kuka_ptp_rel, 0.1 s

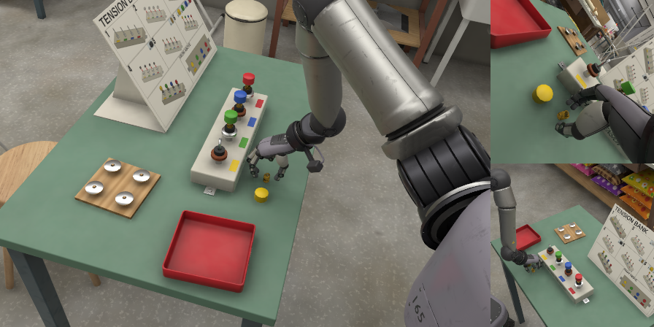R joints 136 44 -61 122 -61 54 19, 220 -468 22, 0 0 -100, 94 -34 0, 35, tips 13 16 104, 20 63 106, 5 64 106, -8 34 55. Torso joints 775. Base. Camera 399 200 724, -13 -70 -70, -99 9 10

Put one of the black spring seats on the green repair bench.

PTP_REL {A1 2.48, A2 -4.20, A3 -2.02, A4 1.30, A5 -2.80, A6 -1.01, A7 4.03}
GRIP(35.7)
